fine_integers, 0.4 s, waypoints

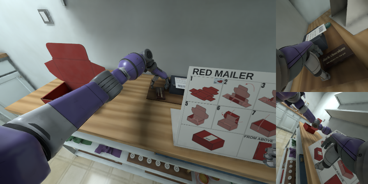R 351 -241 127, 16 47 -87, 27 83 50, 67, tips 15 6 124, 21 88 126, 4 88 125, -13 88 121. L 689 120 24, 1 -3 -100, -38 93 -3, 75, tips 16 2 124, 21 -89 125, 4 -88 125, -12 -90 122. Base. Head 26 40. Camera 182 37 395, 69 33 -64, 43 -90 0
35062,-24101,12672,4659,29160,7742,6657,1452,621,12427,2074,8791,12563,380,8765,12495,-1287,8822,12110,68907,12009,2393,-5993,30781,-516,7511,1553,174,12356,2146,-8897,12531,387,-8777,12526,-1233,-8953,12205,0,0,0,4493,6989

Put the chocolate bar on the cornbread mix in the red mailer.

35054,-24124,12667,4658,29159,7740,6647,1459,597,12424,2050,8768,12559,384,8783,12497,-1284,8840,12110,63637,10468,2522,-5663,30830,-497,7145,1543,-328,12473,2142,-8887,12571,436,-9087,12520,-1231,-8939,12205,3,-2,2,4489,6989
